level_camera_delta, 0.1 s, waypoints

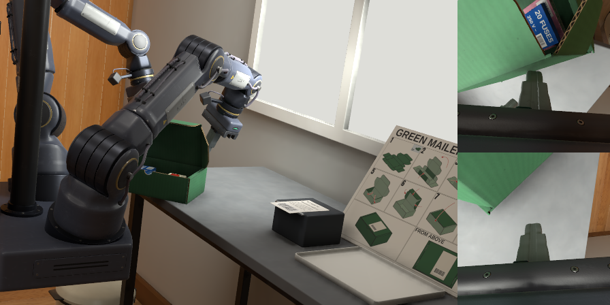R -8 422 1951, -35 92 16, -58 -34 74, 0. L -151 374 1916, 35 92 -16, -58 34 74, 0. Base. Camera 524, 3 21 98, 99 -13 0

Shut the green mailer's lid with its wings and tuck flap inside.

R501499499500500500501 L497512497500500501500 B500500500
